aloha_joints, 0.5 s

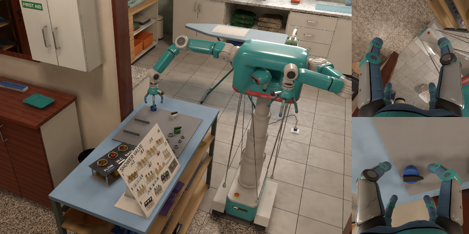R joints -24 93 -26 73 114 -45 29, 165 -741 77, 1 -1 -100, 44 -90 1, 95, tips 0 -56 124, 50 0 123, 0 53 124, -51 0 123. L joints 87 49 -59 110 -79 101 -10, 396 140 390, 0 0 -100, 0 -100 0, 126, tips 0 73 123, 73 0 123, 0 -73 123, -73 0 123. Torso joints 563. Base. Camera 2054 202 1348, -77 -31 -55, -39 92 2
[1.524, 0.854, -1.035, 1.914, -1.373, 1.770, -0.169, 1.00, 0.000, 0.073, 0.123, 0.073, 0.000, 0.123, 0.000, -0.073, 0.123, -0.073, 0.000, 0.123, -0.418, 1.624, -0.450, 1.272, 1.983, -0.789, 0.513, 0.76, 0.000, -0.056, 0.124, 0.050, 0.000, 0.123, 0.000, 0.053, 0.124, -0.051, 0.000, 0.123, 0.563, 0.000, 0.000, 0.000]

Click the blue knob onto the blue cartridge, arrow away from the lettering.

[1.524, 0.854, -1.035, 1.914, -1.373, 1.770, -0.168, 1.00, 0.000, 0.073, 0.123, 0.073, 0.000, 0.123, 0.000, -0.073, 0.123, -0.073, 0.000, 0.123, -0.410, 1.613, -0.455, 1.264, 1.976, -0.791, 0.511, 0.52, 0.000, -0.041, 0.124, 0.035, 0.000, 0.123, 0.000, 0.038, 0.124, -0.036, 0.000, 0.123, 0.563, 0.000, 0.000, 0.000]
